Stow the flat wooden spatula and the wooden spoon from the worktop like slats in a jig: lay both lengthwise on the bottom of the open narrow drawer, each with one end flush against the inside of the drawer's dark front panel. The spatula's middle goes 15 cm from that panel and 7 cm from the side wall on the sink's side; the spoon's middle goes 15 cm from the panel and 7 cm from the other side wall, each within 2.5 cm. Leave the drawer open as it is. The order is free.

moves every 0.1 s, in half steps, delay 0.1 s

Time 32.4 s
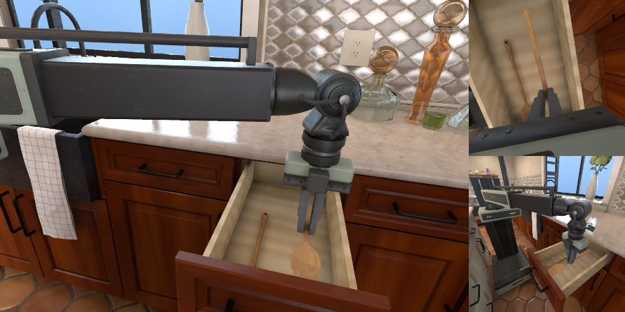C525 R540587353500600500597500477010e516519350

R500556500e501544498
R500556500e499544497
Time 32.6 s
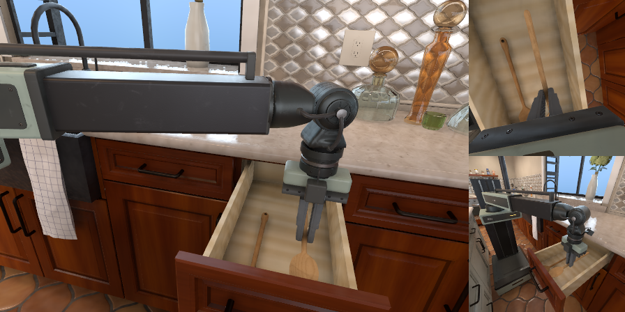C525 R541593353500600500597500477010e516526350

R500556500e499544497
R500556500e499544497
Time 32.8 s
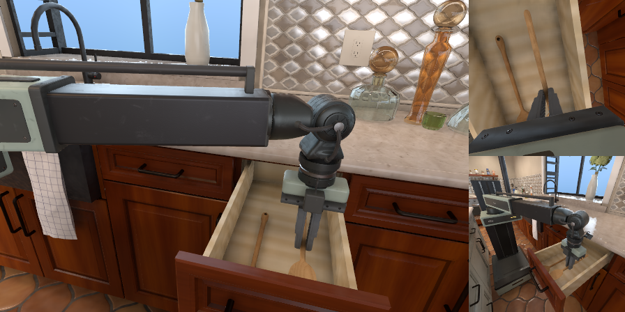C525 R541597353500600500597500477010e516529350

R500556500e498544499
R499552502e498544499
